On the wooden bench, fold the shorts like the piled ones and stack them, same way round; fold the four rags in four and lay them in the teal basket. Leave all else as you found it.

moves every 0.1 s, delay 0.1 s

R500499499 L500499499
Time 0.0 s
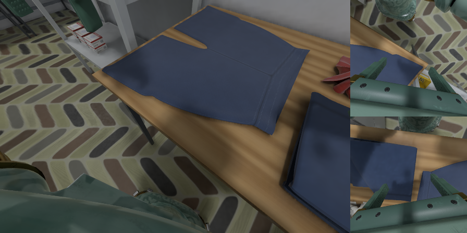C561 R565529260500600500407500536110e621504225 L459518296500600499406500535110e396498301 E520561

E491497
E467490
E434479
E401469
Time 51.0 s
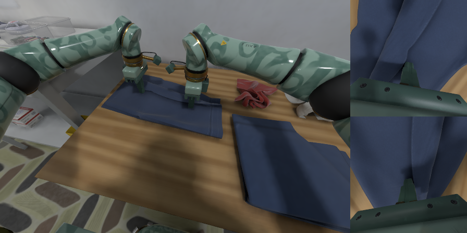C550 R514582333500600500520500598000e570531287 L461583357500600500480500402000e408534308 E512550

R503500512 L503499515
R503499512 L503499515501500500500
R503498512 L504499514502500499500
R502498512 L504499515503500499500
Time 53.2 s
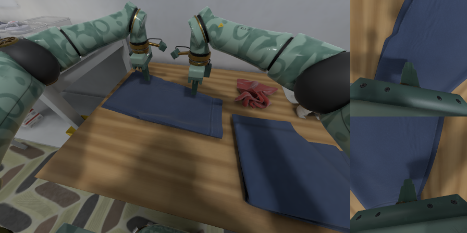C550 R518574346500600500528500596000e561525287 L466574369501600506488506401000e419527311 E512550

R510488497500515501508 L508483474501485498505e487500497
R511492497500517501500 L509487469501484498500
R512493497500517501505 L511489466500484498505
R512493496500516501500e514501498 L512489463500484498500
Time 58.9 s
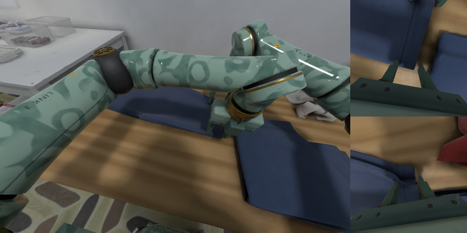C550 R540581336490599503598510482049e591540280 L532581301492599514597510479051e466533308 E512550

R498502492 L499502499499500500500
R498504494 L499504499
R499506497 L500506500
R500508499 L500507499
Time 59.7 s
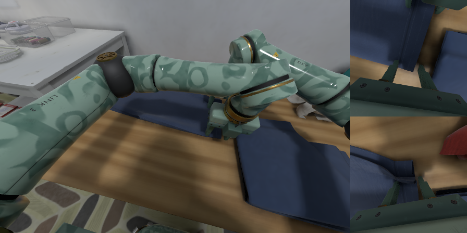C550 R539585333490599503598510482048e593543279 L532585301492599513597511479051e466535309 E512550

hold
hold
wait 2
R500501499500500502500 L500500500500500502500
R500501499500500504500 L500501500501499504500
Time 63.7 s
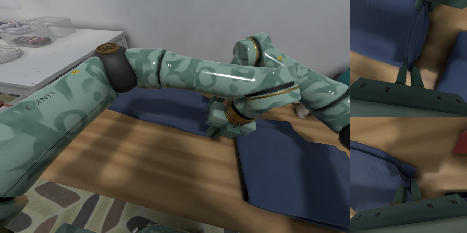C550 R535584334477597505595524482012e594547278 L528585302479596515595524480011e469531307 E512550

R499502500500500500496 L499502500500500500496
hold
R500502500500500500504
hold
L500502500499500500497
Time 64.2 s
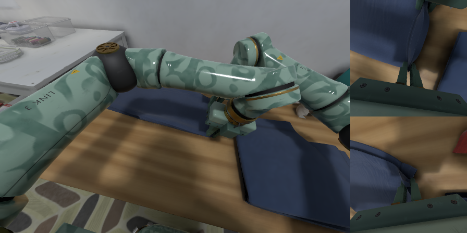C550 R535584334476597505595524482011e595548278 L528585302478596516595524480009e469531307 E512550

hold
hold
R500499500 L500499500
R500495500 L500495500
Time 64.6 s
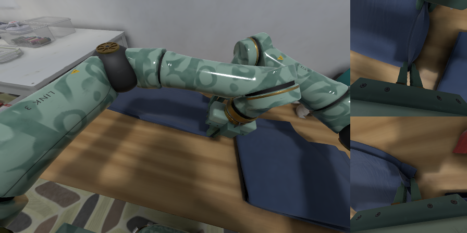C550 R535584334476597505595524482011e595548278 L528585302478596515595525480008e469531307 E512550

R500490500 L500489500500500500497
R500486500 L500485499
R501483500 L500482499
R501482500 L500482499
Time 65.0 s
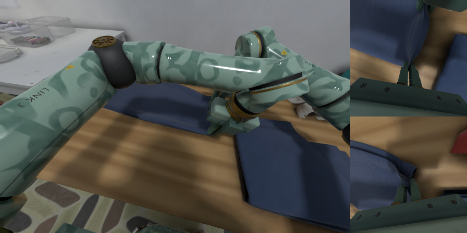C550 R535581334476597505595524482011e595545278 L528580302478596515595525480006e469527307 E512550

R500482500 L501482499500500500504
R500482499 L501482499
R501482499 L501481499
R501482499e499493501 L500482499
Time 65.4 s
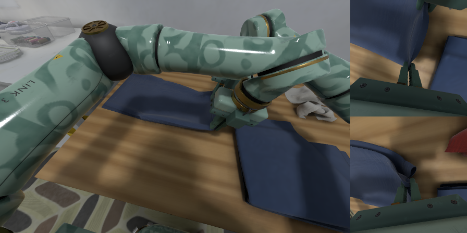C550 R535573334476597505595524482011e594540278 L528573301478596515595525480006e469522306 E512550

R500485499 L500486499
R500490500 L500490499
R500494500
hold
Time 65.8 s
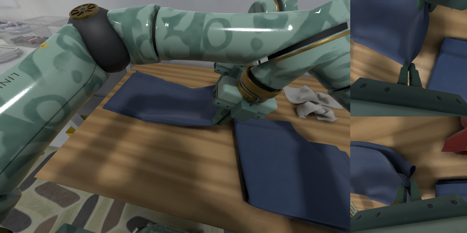C550 R536567334476597505595524482011e594537279 L528567301478596515595524480006e469517305 E512550

L500499500
hold
hold
R501494499500500499500 L501495499500500499500
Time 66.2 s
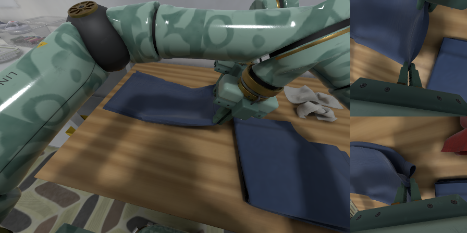C550 R536566334476597505595524482011e594537279 L528566301478596515595525480006e469517304 E512550

R503489499500500498500 L503489499500500497500
R504483498500500496500 L504483498500500496500
R505480498499500495500 L505480498499500495500
R507478498499500494500 L506478498499500495500
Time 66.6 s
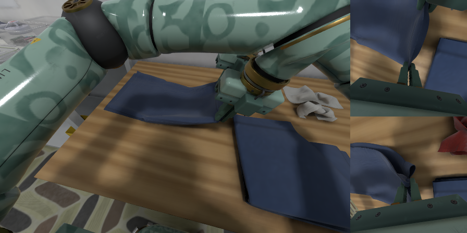C550 R537561333480598504596520482011e593530279 L529561301483597514596520480006e468514304 E512550

R508478498499500494500 L507478498499500495500
R508478498499500494500 L508479497499500495500e501496498
R509479498499500494500 L509480497499500494500
R510480498499500494500 L509480497499501493500
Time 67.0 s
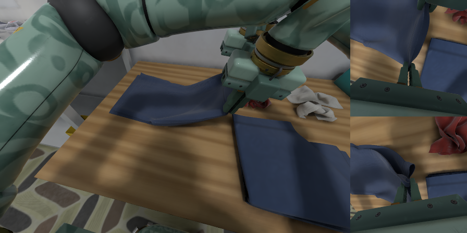C550 R540553333488599503598513482011e591523279 L532553301489599513597513479006e468512303 E512550

R510480497499500493500 L510480497498501493500
R511480497498501492500 L511480497498500493500
R512480497498501492500 L511481497499500492500
R513481497499500492500 L512481497499500491500
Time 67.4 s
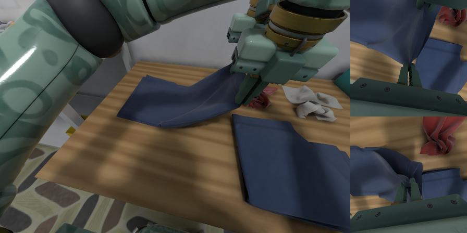C550 R544545332498600500598502482011e588513277 L537545300499599510598503478006e468510302 E512550

R514481496499500491500 L513482496498501492500
R515481496498500491500 L515482496498501492500
R515482496498500492500 L515483496499500492500
R512486497499500494500 L512486497499500493500
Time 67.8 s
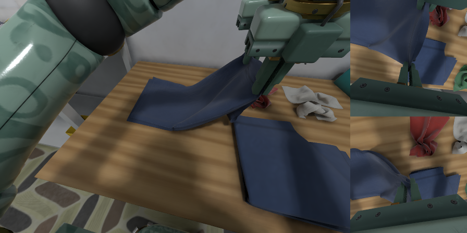C550 R550537331510599498598490481011e585503275 L542537299511599508597491478006e469509301 E512550

R509490498499500495500 L509490497499500495500
R505495499 L504495498499500497500
hold
R500499499 L500499499
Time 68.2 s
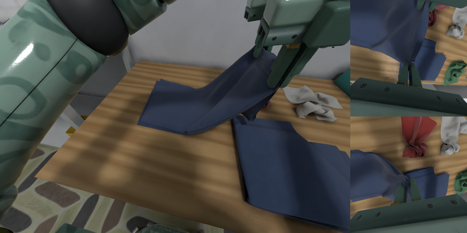C550 R554533330517598496597483482011e583499273 L546533298519598506596483478006e471509301 E512550

hold
hold
hold
hold
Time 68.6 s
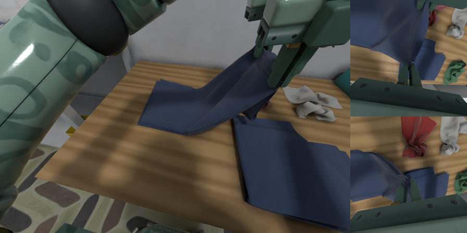C550 R554533330517599496597483482011e583499273 L546533298519598506596483478006e471509301 E512550

R499500499 L499499498
hold
hold
hold
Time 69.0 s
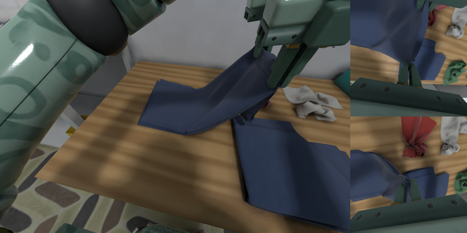C550 R554533330517599496597483482011e583499273 L546533297519598506596483478006e470509301 E512550

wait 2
R494498500 L495498500
R488497501 L489497501
R481495502 L481496502
R477495503 L476496502
